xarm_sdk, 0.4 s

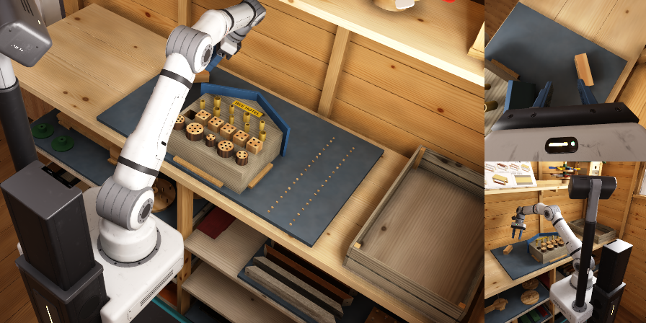R 647 200 1014, -30 42 -85, 80 60 1, 49. Base. Camera -523 -658 2049, 60 36 -71, 58 -81 9
arm.set_servo_cartesian([647.0, 199.9, 1013.6, 179.1, -31.3, 127.2])
arm.set_gripper_position(378)
base.move(0.0, 0.0, 0.0)

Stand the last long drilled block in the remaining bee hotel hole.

arm.set_servo_cartesian([691.5, 240.1, 963.0, 180.1, -28.4, 134.4])
base.move(-0.2, 0.0, 0.0)
